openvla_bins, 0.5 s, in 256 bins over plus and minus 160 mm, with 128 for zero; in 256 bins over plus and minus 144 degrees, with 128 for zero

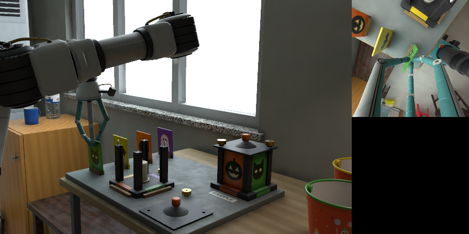R -268 84 1199, 3 98 22, -74 17 -65, 0, tips 0 -7 199, 5 4 198, -4 4 199. Base. Camera 1224, 1 -98 -18

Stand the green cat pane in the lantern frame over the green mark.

152 52 93 128 116 126 14 128 128 128 129 127 128 127 127 128 128 128 128
